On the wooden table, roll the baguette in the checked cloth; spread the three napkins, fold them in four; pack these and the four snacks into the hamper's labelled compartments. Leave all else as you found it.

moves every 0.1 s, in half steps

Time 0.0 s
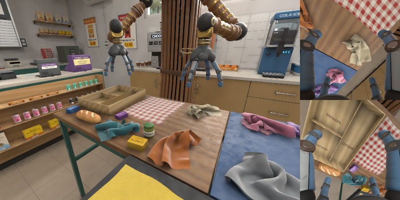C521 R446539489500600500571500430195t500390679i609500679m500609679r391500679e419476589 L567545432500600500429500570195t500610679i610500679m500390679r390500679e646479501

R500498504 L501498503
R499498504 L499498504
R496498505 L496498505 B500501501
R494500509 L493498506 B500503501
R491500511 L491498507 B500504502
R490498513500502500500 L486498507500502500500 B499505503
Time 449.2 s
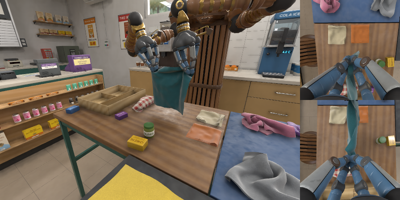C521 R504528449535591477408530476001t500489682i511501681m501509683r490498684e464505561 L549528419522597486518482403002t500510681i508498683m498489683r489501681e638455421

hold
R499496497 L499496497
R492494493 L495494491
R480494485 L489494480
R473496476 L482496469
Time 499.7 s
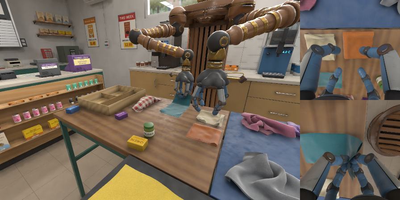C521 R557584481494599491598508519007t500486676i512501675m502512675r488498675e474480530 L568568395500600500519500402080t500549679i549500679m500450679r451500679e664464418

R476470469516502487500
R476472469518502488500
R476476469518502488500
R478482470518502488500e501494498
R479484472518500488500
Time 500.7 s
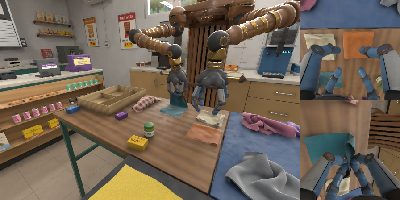C521 R545575465518595525597478514007t500486676i512502675m502512675r488498675e474480530 L568568395500600500520500402080t500549679i549500679m500450679r451500679e664464418

R475506466517500490500e526518474
R475510466517502490500e533520466
R475512466517502490500e537528467
R475516466515500489500e543534463
R476520469515500489500e547532463
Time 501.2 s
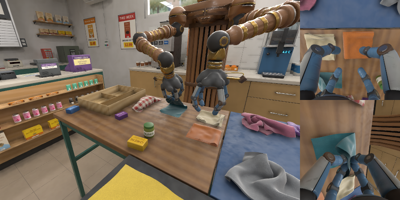C521 R538579455529587540593465508007t500486676i512502675m502512676r489498675e482486522 L568568395500600500519500402080t500549679i549500679m500450679r451500679e664464418

R476522469513502490500e551530460
R478524470512502492500e556526458
R479528472511500494500
R478532474509500493500
R479534477509500495500
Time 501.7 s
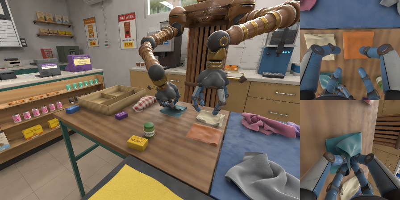C521 R532586447538578550589455502007t500486676i512502675m502512676r489498675e497494512 L568568395500600500520500402080t500549679i549500679m500450679r451500679e664464418

R486534481508500497500
R490528487505500498500
R492520493
R494512498499500502500
R499504504
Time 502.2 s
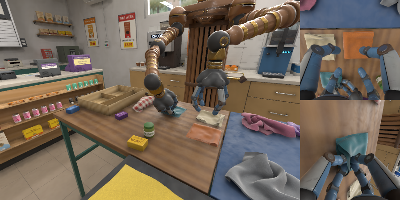C521 R530593443540575553588453500007t500486676i512502675m502512676r489498675e513500503 L568568395500600500519500402080t500549679i549500679m500450679r451500679e664464418

hold
hold
hold
hold
R503496510
R503494510
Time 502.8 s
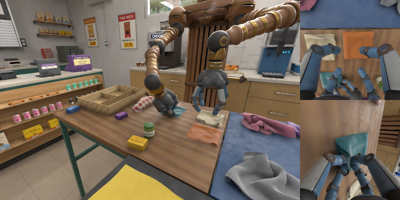C521 R530593443539576552589454501007t500486676i512502675m502512676r489498675e512500504 L568568395500600500519500402080t500549679i549500679m500450679r451500679e664464418

hold
hold
hold
hold
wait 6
R499496504t500507496i490498494m498489493r509502494
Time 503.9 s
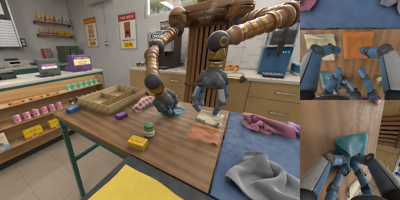C521 R530592443539576552589454501007t500486676i512502675m502512676r489498675e512500504 L568568395500600500519500402080t500549679i549500679m500450679r451500679e664464418

R497496501497500501500t500499500i500498500m498499499r499502500
R497496501495500502500t500493502i508498503m498508503r491502503
R496494500494500504500t500490503i513498504m498512504r487502504
R496494500493500506500t500493502i510499503m499510503r490502503
R496496500491500505500t500493501i509500502m500509502r491501502
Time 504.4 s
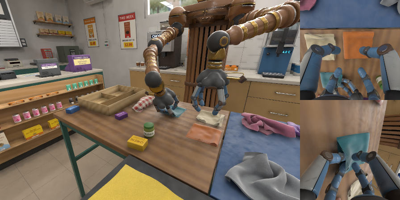C521 R529592442536579549590457503025t500477679i522500679m500522679r478500678e508499506 L568568395500600500519500402080t500549679i549500679m500450679r451500679e664464418

R496498500491500505500t500498500i503500500m500503500r497500500
R497496501491500507500t500495500i506500500m500505500r495500500
R498496499491500507500t500498500i502500500m500502500r498500500e487486506
R498498499491500505500t500494500i506500500m500506500r494500500
R498498499489500506500t500498500i502500500m500503500r497500500
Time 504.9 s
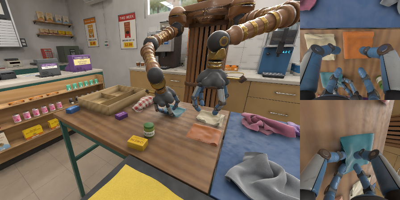C521 R528592441531585543593463506037t500471679i528500679m500528679r472500679e501495509 L568568395500600500520500402080t500549679i549500679m500450679r451500679e664464418

R496498499486500509500t500494500i506500500m500506500r494500500
R493498497483500510500t500498500i503500500m500502500r497500500
R493500495482502512500t500494500i507500500m500506500r494500500
R492500493480502513500t500498500i503500500m500503500r498500500
R489500489480500513500t500494500i506500500m500507500r494500500e479480509
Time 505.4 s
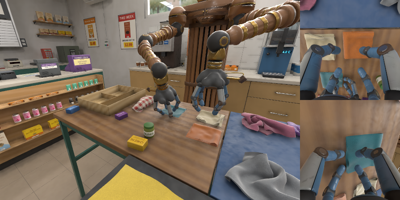C521 R526593438521593529596475511051t500465679i535500679m500535679r465500679e491491515 L568568395500600500519500402080t500549679i549500679m500450679r451500679e664464418

R486502486482500512500t500498500i502500500m500503500r497500500
R485500483483500510500t500494500i506500500m500506500r493500500
R486498481486500509500t500498500i503500500m500502500r497500500
R484498481491500507500t500494500i506500500m500506500r494500500
R483496483494500504500t500498500i503500500m500503500r498500500
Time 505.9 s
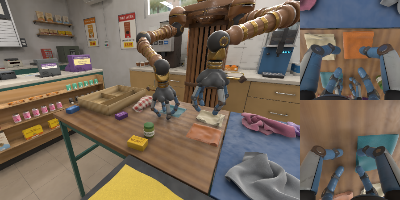C521 R521594432512598516598486514062t500459679i541500679m500541679r459500679e488487516 L568568395500600500520500402080t500549679i549500679m500450679r451500679e664464418

R482486486489500506500t500495500i506500500m500506500r495500500
R482472491486498509500t500498500i503500500m500502500r498500500
R477448499485498511500t500494500i505500500m500505500r494500500e472456517
R474432507482498512500t500498500i502500500m500502500r497500500e462444524
R473438513486498509500t500494500i506500500m500506500r494500500e466454525
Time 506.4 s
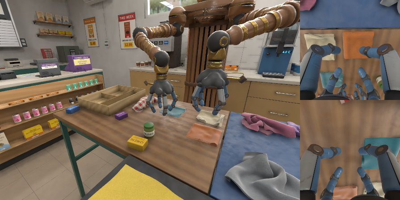C521 R515584429502600503599497516075t500452679i547500679m500547679r453500679e481477521 L568568395500600500519500402080t500549679i549500679m500450679r451500679e664464418

R475450518494498504500t500498500i502500500m500503500r498500500e473470524
R477458519t500494500i506500500m500506500r494500500e482478519
R478462523500500500500t500498500i502500500m500502500r498500500
R476462527500498500500t500494500i506500500m500506500r494500500
R477468532t500498500i502500500m500502500r498500500
